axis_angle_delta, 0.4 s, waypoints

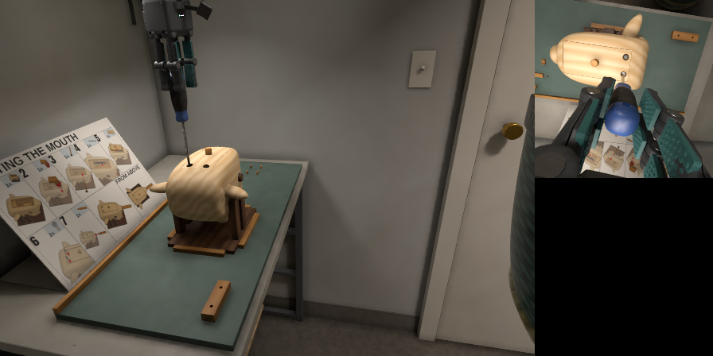R 747 -249 1224, 0 0 -100, -1 100 0, 31. Base. Camera 293 341 1329, 37 -83 -42, -92 -39 -4

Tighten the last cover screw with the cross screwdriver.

position: 0.0 0.0 0.0; rotation: 0.01 0.01 1.00 8.7; gripper: 0.0
base: 0.0 0.0 0.0
